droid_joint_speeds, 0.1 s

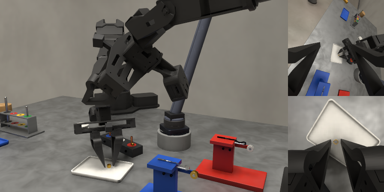R joints 72 39 72 6 54 159, 217 76 17, 0 27 -96, 100 2 1, 20. L joints 50 -35 135 7 29 -157, 261 209 227, 45 -63 -63, -50 -76 41, 66. Camera 340 694 321, -33 -92 -21, -94 33 -1

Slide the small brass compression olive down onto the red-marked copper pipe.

[0.00, 0.00, 0.00, 0.00, 0.04, 0.00, 0.63, 0.00, 0.00, 0.00, 0.00, 0.00, 0.00, 0.00]
